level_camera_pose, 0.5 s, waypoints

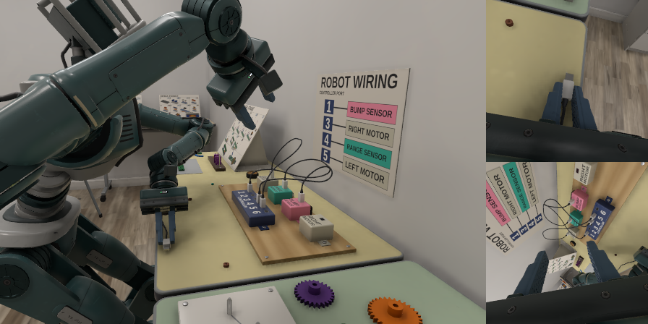R 29 41 578, 33 62 71, -55 74 -38, 56. L -173 339 647, 18 68 -71, -97 1 -23, 15. Base. Camera 359, 0 24 97, 100 -1 0
R507510395533562571445574462056 L457585412518568429403501477015 B500500500

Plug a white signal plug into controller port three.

L457539426540569439411545493000
